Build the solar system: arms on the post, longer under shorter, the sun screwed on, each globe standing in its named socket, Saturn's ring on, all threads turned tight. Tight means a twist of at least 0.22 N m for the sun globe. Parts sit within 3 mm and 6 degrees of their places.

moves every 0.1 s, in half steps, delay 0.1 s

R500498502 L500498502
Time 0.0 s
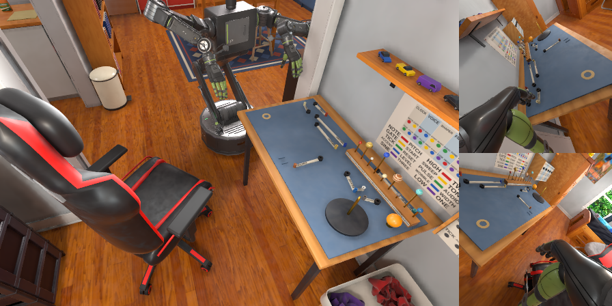C548 R488682525501600501549501413096t515488623i521606624m504606625r487607622l472604602e411606577 L582684574499600501451499587096t515512623i521394624m504394625r487393622l472396602e623656647

hold
Li501500500r500511501l500502501
Li502500500m501500500r500542494l502524507
Lm502500500r502564467l506554496
Li502500500r503552448l507562468
Lr502524453l504539454
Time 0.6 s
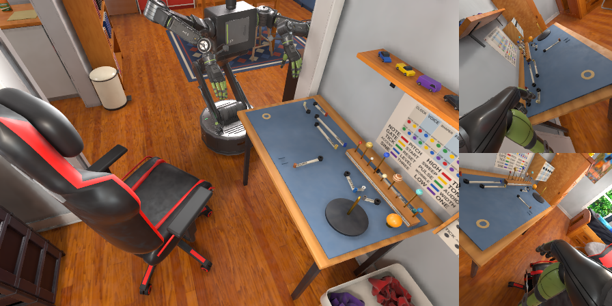C548 R488683525501600501549501413096t515488623i521606624m504606625r487607622l472604602e411606577 L582684574499600501451499587096t515512623i523394624m505394625r488449604l476436606e623656647

Ll502512462
Lr500500493
Lt500499500i500501500m500501500r500500497
R498490518 Lt500488501i500515501m500512500l500500498
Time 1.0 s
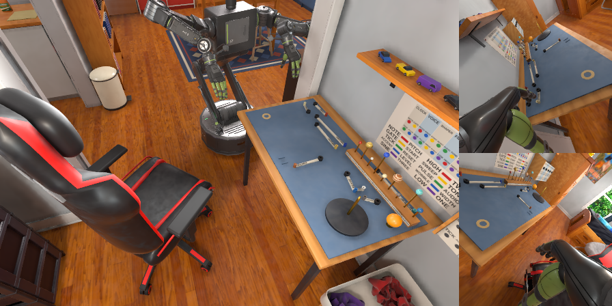C548 R488683525501600501549501413096t515488623i521606624m504606625r487607622l472604602e411606577 L582684574499600501451499587096t515512623i524395624m506394625r490460568l479461561e623656647

R491480541 L502498502i500515501
R484472560 Lt500486501i500513500m500512500
R482470570 Lt500488500i500511500m500512500
R485472566 Lt500487500i500512500m500512500
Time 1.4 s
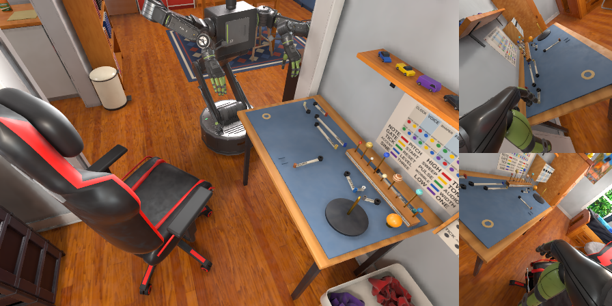C548 R485678534501600501549500413096t515488623i521606624m504606625r487607622l472604602e403606584 L582684574499600501451499587075t515498624i524411625m506407625r490460566l478461560e623656647

R488476555 Lt500487500i500512500m500512500
R492486535 Lt500488500i500506500m500512500
R496494516 Li500505500m500505500
Lt500498500i500504500m500505500
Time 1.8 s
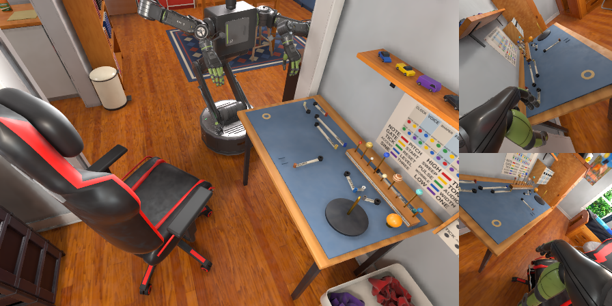C548 R483675544500600500549500413096t515488623i521606624m504606625r487607622l472604602e399607588 L582684574499600501451499587046t515483624i524423625m506422625r490460566l478461560e623656647

R502498500500500500500 Lt500498500m500503500
Lt500493499i500504499m500506499r500500499l501500499
Lt500500499i500501500m500501500r501500500l501500500
Lt501491498i499505499m500505498r500500499l501500499
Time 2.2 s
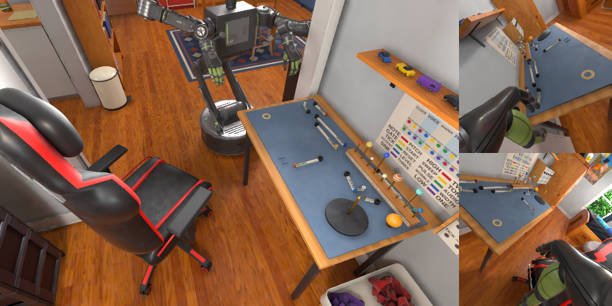C548 R483675544500600501549500413096t515488623i521606624m504606625r487607622l472604602e399607588 L582684574499600501451499587036t515478624i524428625m506427625r490460566l479461559e623656647

R500496502 Lt500502500i500499500m501499500r500500501l500500501
R500494502 L501496504t500502501i500498500l500500501
Ll500500501
Lm500499501
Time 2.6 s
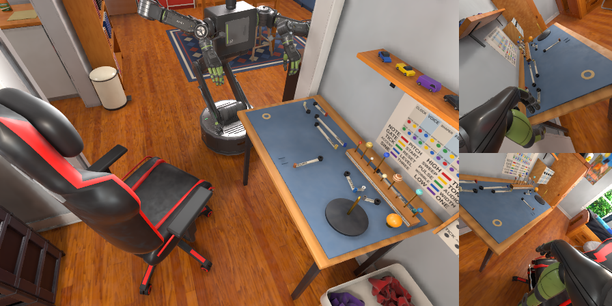C548 R483674544500600501549500413096t515488623i521606624m504606625r487607622l472604602e399607589 L582683574499600501451499587036t515478624i524427625m507427625r490460566l479461560e623656648

R502498502 Ll500500499
hold
B500499500
B497494500
B493484500
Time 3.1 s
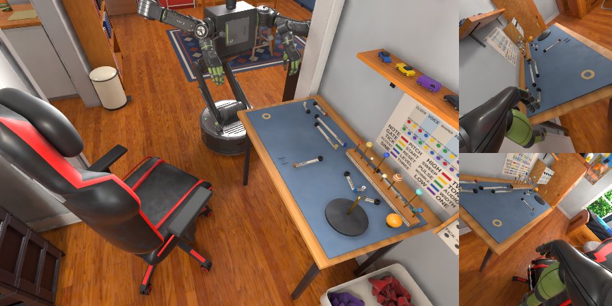C548 R482674544500600501549501413096t515488623i521606624m504606625r487607622l472604602e398607588 L582684574499600501451499587039t515480624i524427625m507427626r490460566l478461559e622656647

B488473501
B483463501
B479455500
B477449500
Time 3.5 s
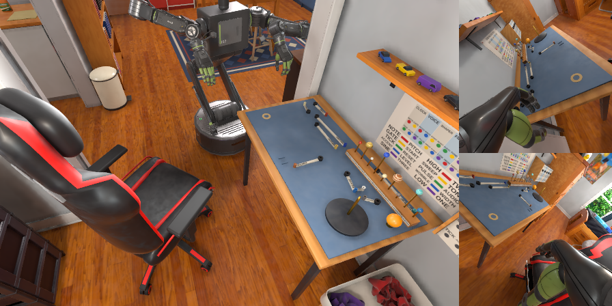C548 R465674543500600501549500413096t515488623i521606624m504606625r487607622l472604602e381607587 L564683573499600501451499587039t515480624i524427625m507427626r490460566l478461559e605656646

B476444501
B474442501
B474442501
B475444501
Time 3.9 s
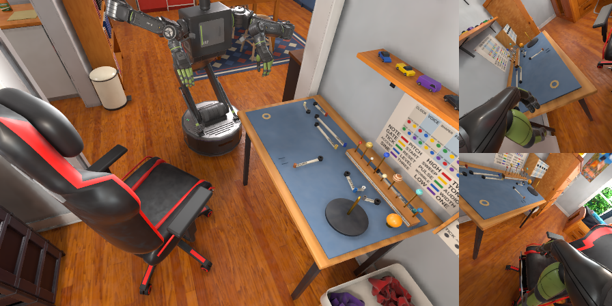C548 R438674540500600501550500413096t515488623i521606624m504606625r487607622l472604602e354607584 L537683570499600501450499587039t515480624i524427625m507427626r490460566l478461559e578656644

B477448501
B479453501
B483461501
B487470500
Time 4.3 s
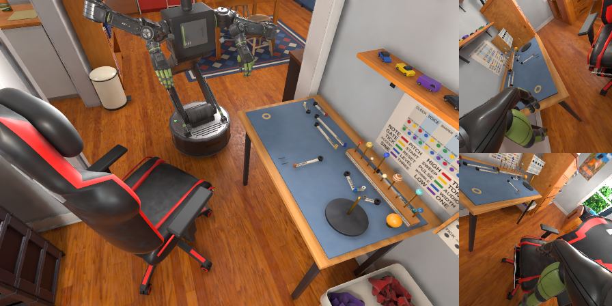C548 R415674538501600501550500413096t515488623i521606624m504606625r487607622l472604602e332607581 L514683568500600501450499587039t515480624i524427625m507427626r490460566l478461559e555656642

B492481500
B496491500
B502499497
B509503489
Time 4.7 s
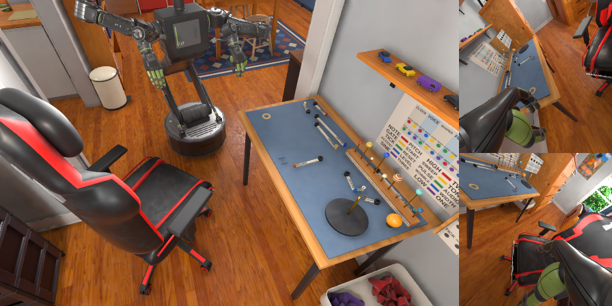C548 R410674537501600501550500413096t515488623i521606624m504606625r487607622l472604602e326606580 L509683567500600501450499587039t515480624i524427625m507427626r490460566l478461559e550656641

B517505479
B524506469
B532507460
B539509452
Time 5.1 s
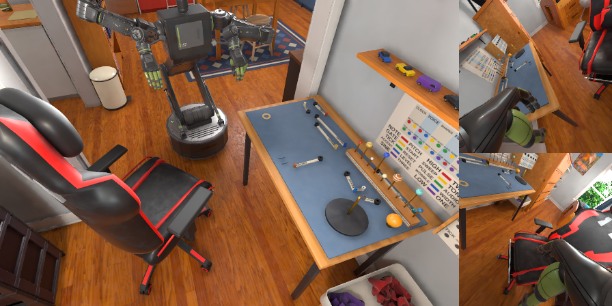C548 R406674531501600500542500409096t515488623i521606624m504606625r487607622l472604602e327607582 L507683553500600501459499591039t515480624i524427625m507427626r490460566l478461559e555656621

B544510445
B549511439
B554511432
B558512427
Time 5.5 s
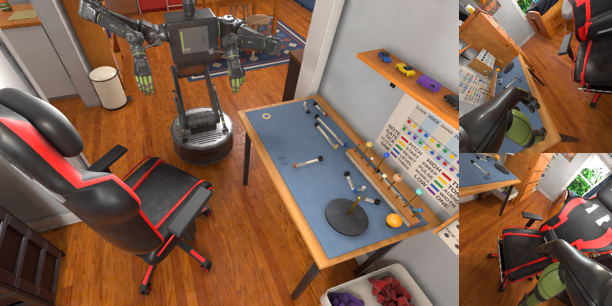C548 R398674520501600500524500403096t515488623i521606624m504606625r487607622l472604602e329607585 L501683522500600501476499597039t515480624i524427625m507427626r490460566l478461559e561656581

B561512424
B562512423
B563512421
B563512421
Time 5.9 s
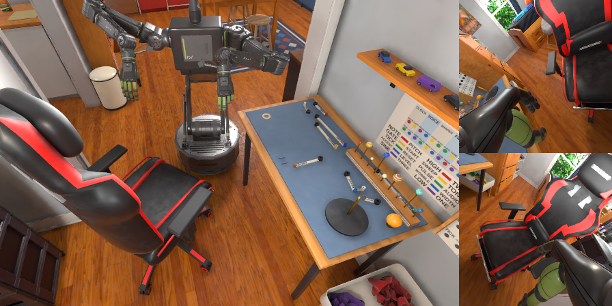C548 R384674508501600500500500400096t515488623i521606624m504606625r487607622l472604602e333607588 L485683486500600501500499600039t515480624i524427625m507427626r490460566l478461559e557656529

B563512422
B562512423
B558512427
B554511432
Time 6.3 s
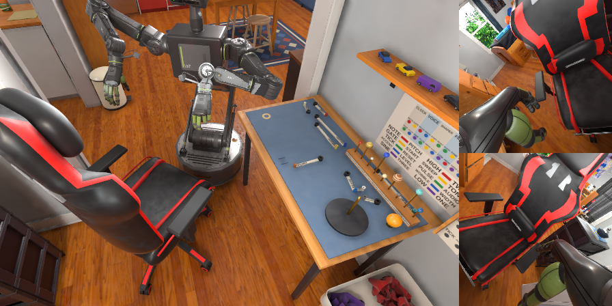C548 R368674500501600500477501403096t515488623i521606624m504606625r487607622l472604602e336607589 L461684454500600501523499597039t515480624i524427625m507427626r490460566l478461559e541656480

B551511437
B545510444
B539509451
B533507459
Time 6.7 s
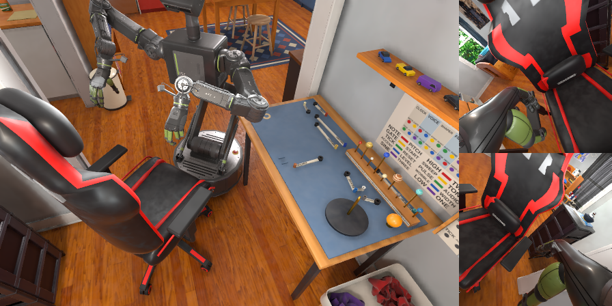C548 R355674496501600500460501408096t515488623i521606624m504606625r487607622l472604602e340607590 L438684435500600501540499592039t515480624i524427625m507427626r490460566l478461559e522656447

B526506467
B518504477
B510503487
hold
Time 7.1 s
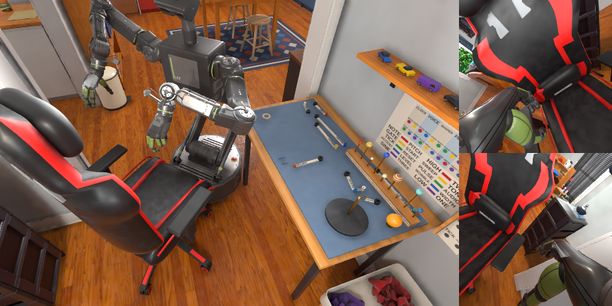C548 R349674496501600500453501412096t515488623i521606624m504606625r487607622l472604602e341607591 L427683429501600501547499588039t515480624i524427625m507427626r490460566l478461559e511656434

hold
hold
hold
hold
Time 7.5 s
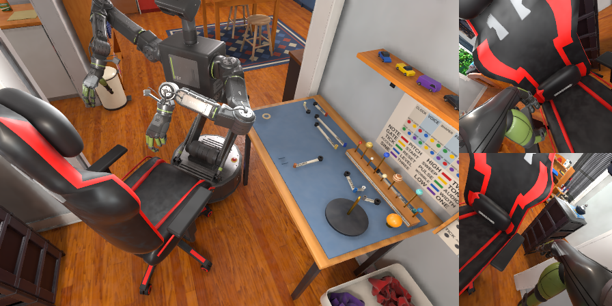C548 R349674496501600500453500412096t515488623i521606624m504606625r487607622l472604602e341607590 L428683429500600501547499588039t515480624i524427625m507427626r490460566l478461559e512656434

hold
hold
L510478492500506500500t500499500i500501501m500501500
L519462480500512502500t500496499i500501500m500502499r500500499
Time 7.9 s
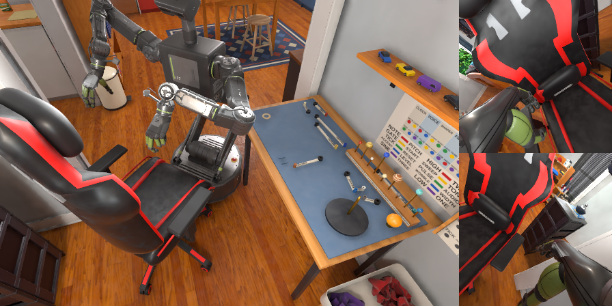C548 R349674496501600500453500412096t515488623i521606624m504606625r487607622l472604602e341607590 L428682428501600501548499588038t515480624i524427625m507427626r490460566l479461559e512655434

L534464458502516502500t500499500i500499500m500501500
L549478437502520502500i500501500
L558492427502524502500
L560502423500524502500i500501500
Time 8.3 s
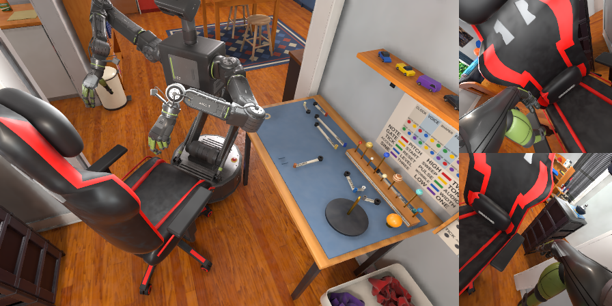C548 R349674496501600500453500412096t515488623i521606624m504606625r487607622l472604602e341607590 L437677416499600502561499579036t515479624i524427626m507428625r490460566l478461559e525654437

L561512419500524502500
L561518421502522502500
L558522423502522502500
L558526423500522502500
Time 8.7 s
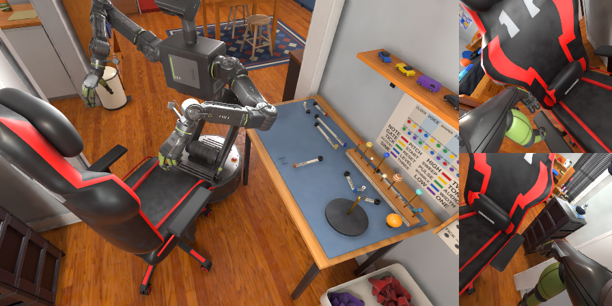C548 R349674496501600500453500412096t515488623i521606624m504606625r487607622l472604602e341607590 L450681398498600504574499567036t515479624i524428625m507428626r490460566l478461559e535657441

L556530424500522502500
L555532428500520502500e505504503
L546532441500518500500
L537524455500514500500
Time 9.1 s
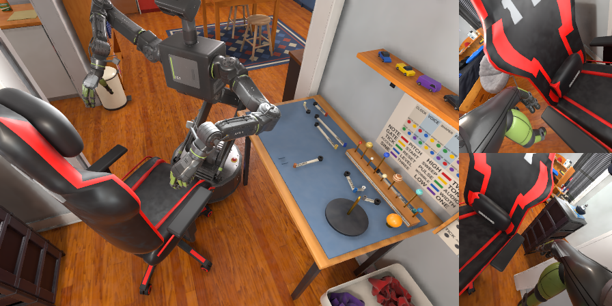C548 R349674496501600500453500412096t515488623i521606624m504606625r487607622l472604602e341607590 L461688382497600505583499555036t515479624i524428625m507428626r490460566l478461559e536658442

L518514475500508500500
L506502493
L500498502498500500500
hold
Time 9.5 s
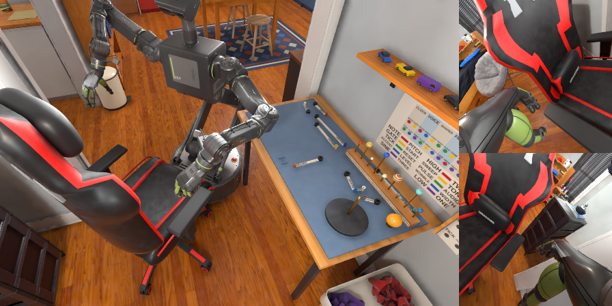C548 R349674496501600500453500412096t515488623i521606624m504606625r487607622l472604602e341607590 L464690379497600505585500552036t515479624i524428625m507428626r490460566l478461559e535659441

hold
B500500505
B500500515
B500500526
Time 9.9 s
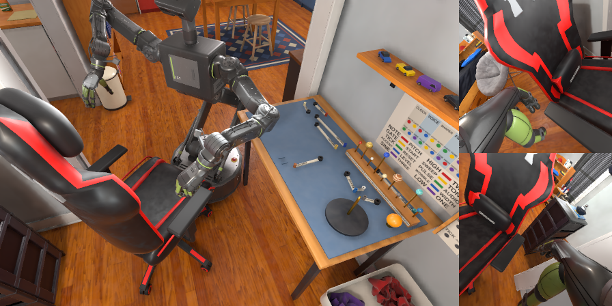C548 R350674494501600500455500411096t515488623i521606624m504606625r487607622l472604602e340607588 L467690379497600505584500554036t515479624i524428625m507428626r490460566l478461559e537659443

B500500535
B500500544
B500500553
B500500560
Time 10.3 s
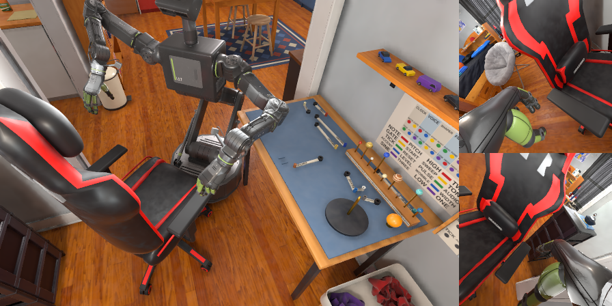C548 R358674480501600500467500406096t515488623i521606624m504606625r487607622l472604602e336607572 L489690382497600504576500565036t515479624i524428625m507428626r490460566l479461559e550659454

B500500566
B500500571
B500500575
B500500578
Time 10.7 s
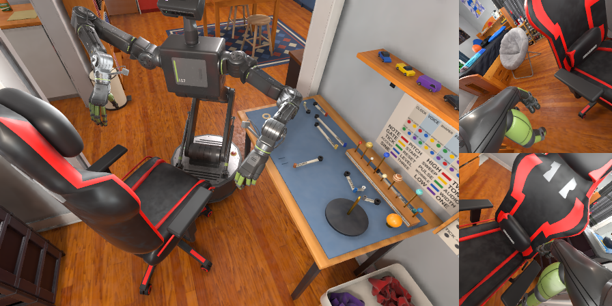C548 R374674461501600500488500401096t515488623i521606624m504606625r487607622l472604602e333607546 L523690392496600503561500579036t515479624i524428625m507428626r490460566l478461559e568659477

B500500579
B500500577
B500500576
B500500572
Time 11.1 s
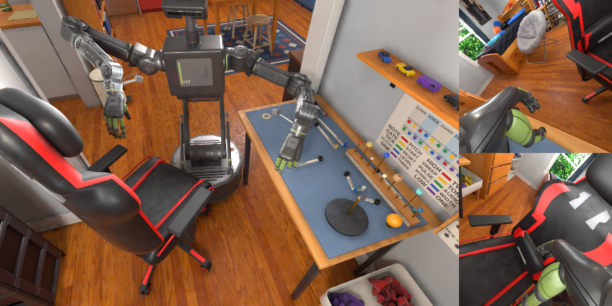C548 R397674443501600501512501401096t515488623i521606624m504606625r487607622l472604602e337607516 L558690413495600502540500592036t515479624i524428625m507428626r490460566l478461559e581659505

B500500568
B500500562
B500500555
B500500546
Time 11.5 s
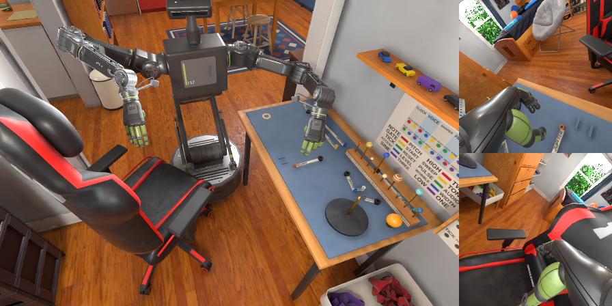C548 R418674434500600501531501405096t515488623i521606624m504606625r487607622l472604602e345607494 L582690435495600501522500598036t515479624i524428625m507428626r490460566l478461559e587659530

B500500537
B500500528
B500500518
B500500508
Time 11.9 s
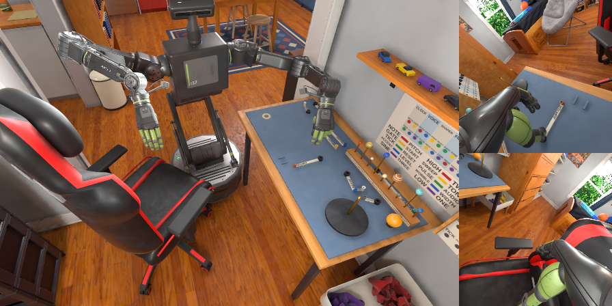C548 R429674431500600501540501408096t515488623i521606624m504606625r487607622l472604602e350607484 L592690447495600501513500599036t515479624i524428625m507428626r490460566l479461559e588659542

hold
hold
L523512499500506500500
L548530496500514502500
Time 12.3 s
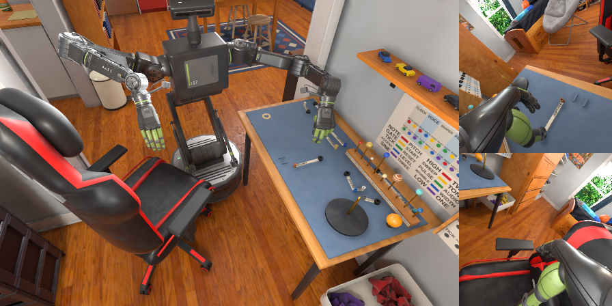C548 R429674431500600501540500408096t515488623i521606624m504606625r487607622l472604602e350607483 L594691447495600501514500599036t515479624i524428625m507428626r490460566l479461559e588659541

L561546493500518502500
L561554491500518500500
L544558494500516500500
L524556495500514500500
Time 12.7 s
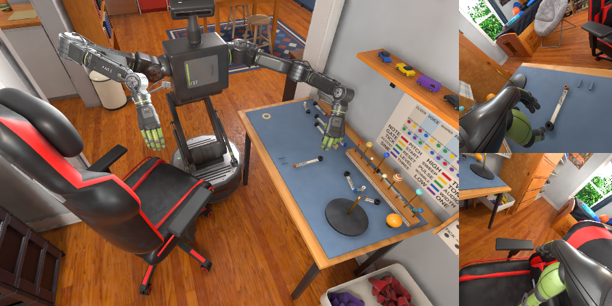C548 R429674431500600501540500408096t515488623i521606624m504606625r487607622l472604602e350607483 L606703445493600502527500596036t515479624i524428625m507428626r490460566l479461559e584662532

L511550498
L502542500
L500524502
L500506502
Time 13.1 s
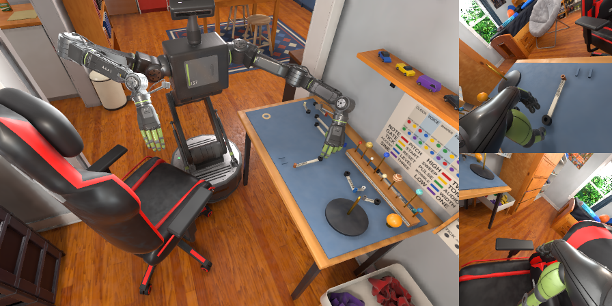C548 R429674431500600501540500408096t515488623i521606624m504606625r487607622l472604602e350607483 L607712444493600502530500595036t515479624i524428625m507428626r490460566l479461559e582666529

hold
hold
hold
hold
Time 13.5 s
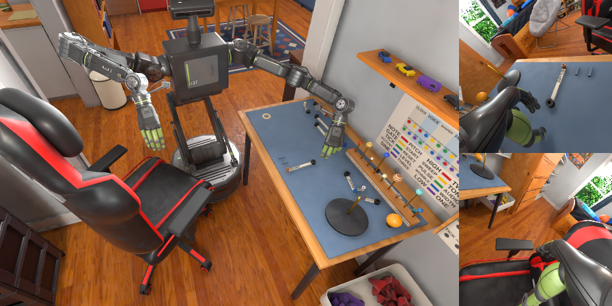C548 R429674431500600501540500408096t515488623i521606624m504606625r487607622l472604602e350607483 L608712444494600502530500595036t515479624i524428625m507428626r490460566l479461559e582666529

hold
hold
L496480499
L489464495
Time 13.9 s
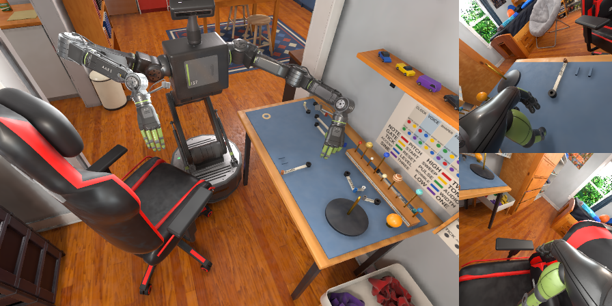C548 R429674431500600501540500408096t515488623i521606624m504606625r487607622l472604602e350607483 L607711444493600502530500595036t515479624i524428625m507428626r490460566l479461559e583665529

L471464485500498500500
L452476475500496500500
L438492467500494500500e500502500
L432506464e497506497
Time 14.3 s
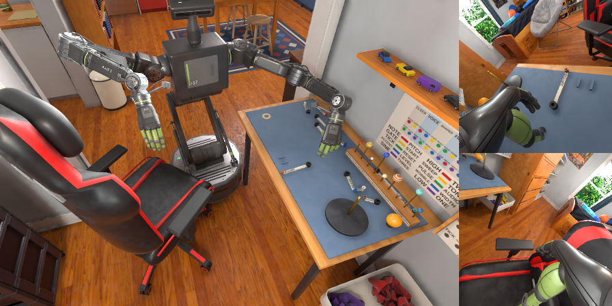C548 R429674431500600501540500408096t515488623i521606624m504606625r487607622l472604602e350607483 L598706439494600502528500596036t515479624i524428625m507428626r490460566l479461559e583664530

L449518472500496500500
L467530482
L485536493
L496540499
